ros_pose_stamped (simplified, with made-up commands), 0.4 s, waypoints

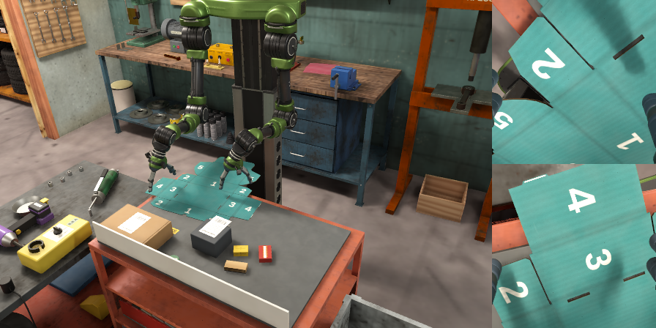R 541 -191 901, -18 -12 -98, -97 21 15, 126, tips 0 -73 146, 12 71 147, -12 71 147. L 403 126 882, -10 -2 -99, 68 -73 -5, 124, tips 0 70 147, 12 -71 147, -12 -71 148. Base. Camera 1819 942 1968, -76 -40 -52, -45 89 -4
right_pose: {position: {x: 0.5414, y: -0.1915, z: 0.9011}, orientation: {x: 0.630, y: -0.769, z: -0.010, w: 0.107}}
right_gripper: {position: 0.1261}
right_thumb: {thumb_x: 0.0000, thumb_y: -0.0733, thumb_z: 0.1460}
right_index: {index_x: 0.0115, index_y: 0.0711, index_z: 0.1471}
right_middle: {middle_x: -0.0115, middle_y: 0.0713, middle_z: 0.1470}
left_pose: {position: {x: 0.4032, y: 0.1259, z: 0.8822}, orientation: {x: -0.930, y: -0.364, z: 0.053, w: 0.008}}
left_gripper: {position: 0.1243}
left_thumb: {thumb_x: 0.0000, thumb_y: 0.0702, thumb_z: 0.1473}
left_index: {index_x: 0.0115, index_y: -0.0715, index_z: 0.1474}
left_middle: {middle_x: -0.0115, middle_y: -0.0710, middle_z: 0.1477}
base: {forward: 0.0000, left: 0.0000, turn_left: 0.000}

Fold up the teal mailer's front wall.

right_pose: {position: {x: 0.5650, y: -0.1606, z: 0.9022}, orientation: {x: 0.631, y: -0.767, z: -0.062, w: 0.096}}
right_gripper: {position: 0.1194}
right_thumb: {thumb_x: 0.0000, thumb_y: -0.0693, thumb_z: 0.1460}
right_index: {index_x: 0.0115, index_y: 0.0668, index_z: 0.1465}
right_middle: {middle_x: -0.0115, middle_y: 0.0670, middle_z: 0.1465}
left_pose: {position: {x: 0.3500, y: 0.0743, z: 0.8789}, orientation: {x: -0.971, y: -0.227, z: 0.082, w: 0.009}}
left_gripper: {position: 0.1059}
left_thumb: {thumb_x: 0.0000, thumb_y: 0.0546, thumb_z: 0.1501}
left_index: {index_x: 0.0115, index_y: -0.0584, index_z: 0.1506}
left_middle: {middle_x: -0.0115, middle_y: -0.0578, middle_z: 0.1504}
